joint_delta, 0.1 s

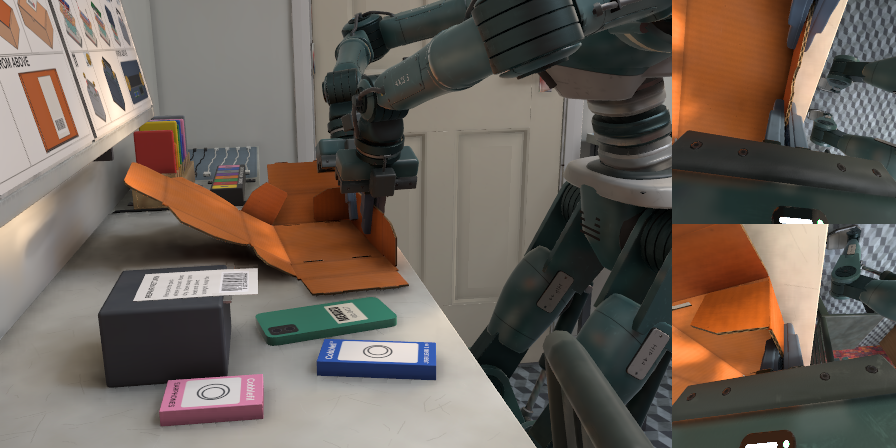R joints 76 39 -101 110 -99 55 -21, 391 -62 30, -1 37 -93, -100 -3 0, 3. L joints 79 32 -104 109 78 -54 -10, 388 23 32, 1 -36 -93, -100 -3 0, 3. Torso joints 393. Base. Camera 612 1005 302, -17 -95 -26, -98 18 -3

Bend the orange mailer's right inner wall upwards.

R498498500496501499499497 L500500500500500500500519 B500500500
